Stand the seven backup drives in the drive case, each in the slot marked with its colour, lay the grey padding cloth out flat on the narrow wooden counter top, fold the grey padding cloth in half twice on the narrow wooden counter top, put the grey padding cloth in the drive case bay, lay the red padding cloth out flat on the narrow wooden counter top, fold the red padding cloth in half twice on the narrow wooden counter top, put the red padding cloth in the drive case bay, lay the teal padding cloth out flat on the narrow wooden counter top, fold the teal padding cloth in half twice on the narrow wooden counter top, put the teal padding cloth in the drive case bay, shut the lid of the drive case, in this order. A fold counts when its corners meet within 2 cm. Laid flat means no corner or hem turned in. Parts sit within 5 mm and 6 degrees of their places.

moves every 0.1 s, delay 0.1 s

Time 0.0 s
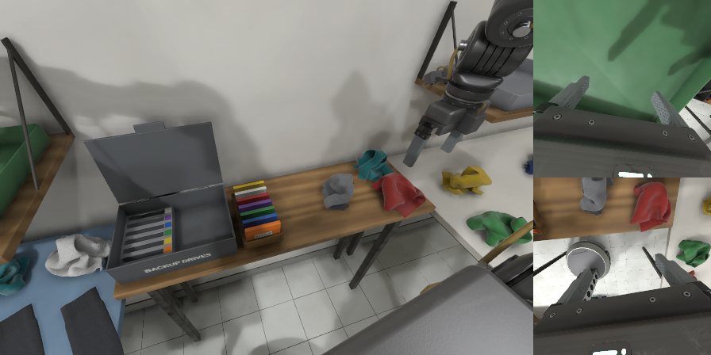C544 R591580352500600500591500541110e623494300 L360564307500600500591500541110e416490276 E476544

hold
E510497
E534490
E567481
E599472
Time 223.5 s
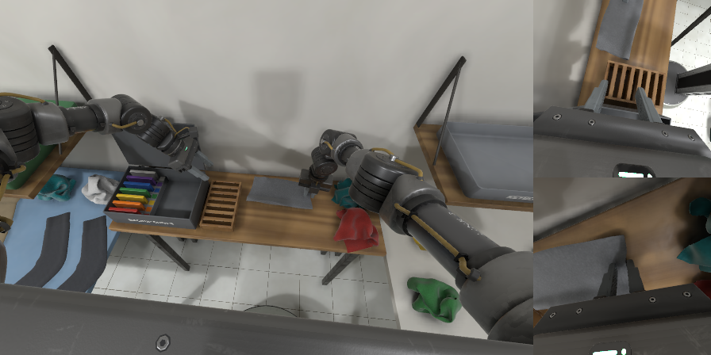C554 R543692368493600503598507480018e558592315 L453655369557582495490500400050e387565323 E506554

hold
hold
hold
R500501499500500500493
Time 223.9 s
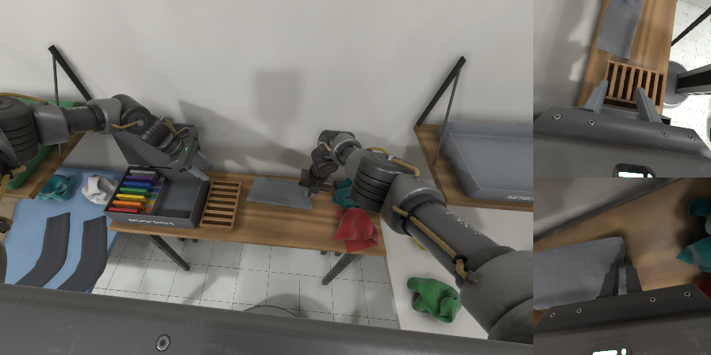C554 R543692368493600503598507480013e557592315 L453655369557582495490500400050e388565323 E506554

R500501499500500500493
R500503498
hold
hold
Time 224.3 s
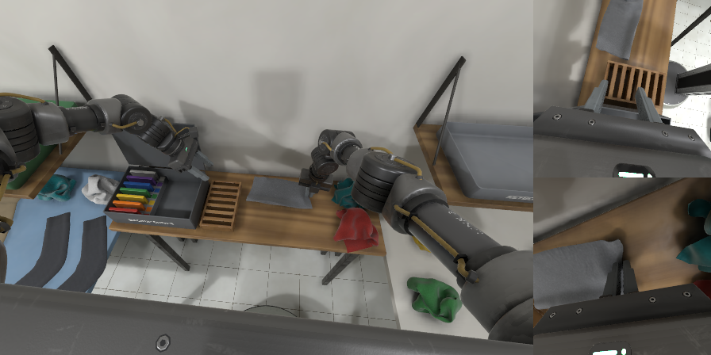C554 R543692369493600503598508480006e558592315 L453655369557582495490500400050e387566323 E506554

hold
hold
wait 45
R500502498
R499500498
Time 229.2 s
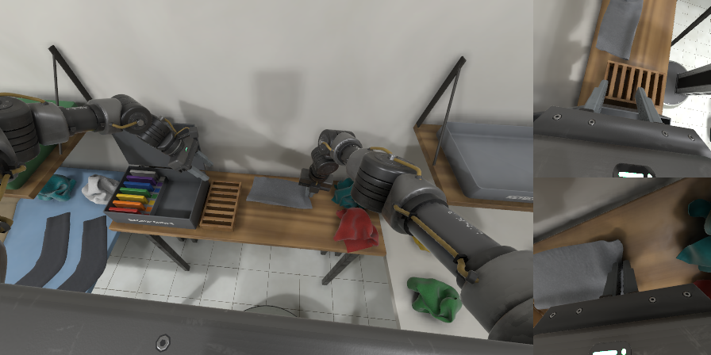C554 R543692369493600503598508480006e558592315 L453655369557582495490500400050e387565323 E506554

R499497499499500500490
R499494499
R498492499500500500500
R499491500
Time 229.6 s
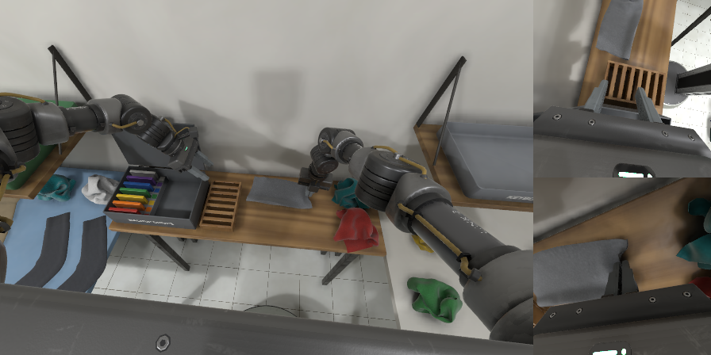C554 R542690368493600502598507479002e563592315 L453655369557582495490500400050e388565323 E506554

R500493500
R499494500
hold
hold
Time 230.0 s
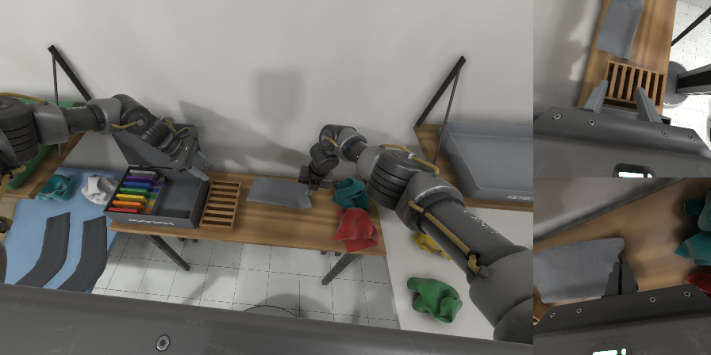C554 R541687368493600502598507479002e566591316 L453655369557582495490500400050e387565323 E506554

hold
hold
R499498500
R497495501501500499500
R493490501502500499500
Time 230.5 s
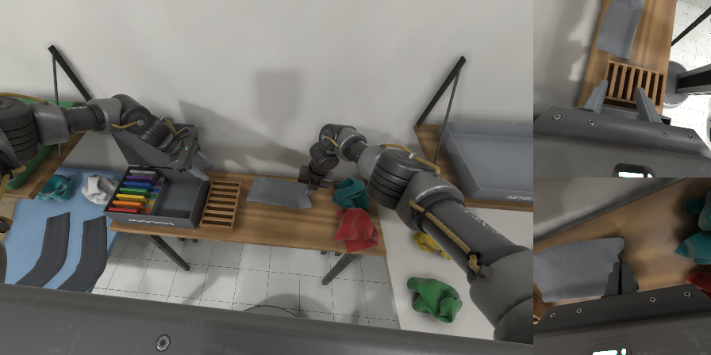C554 R541687368493600503598507479002e566591316 L453655369557582495490500400050e387565323 E506554

R490487501503500499500
R489485502503500498500
R489484502503500498500
R488484502503500499500
